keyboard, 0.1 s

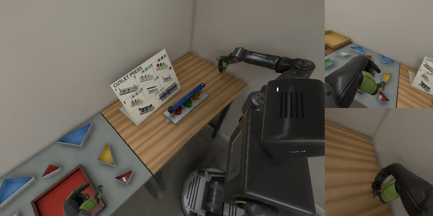R 364 796 880, -2 100 0, -9 0 100, 25, tips 15 24 124, 24 64 125, 6 64 125, -10 41 57, -22 41 52. L -260 563 94, 11 64 76, 99 1 -15, 18, tips 15 -24 124, 15 -70 126, 7 -44 74, -10 -40 66, -21 -39 59. Base. Camera 886, -5 81 58, 100 6 0

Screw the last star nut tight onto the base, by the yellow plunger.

R> a7 r7 s6 q4 x15 thumb 0 1 0 L> x1
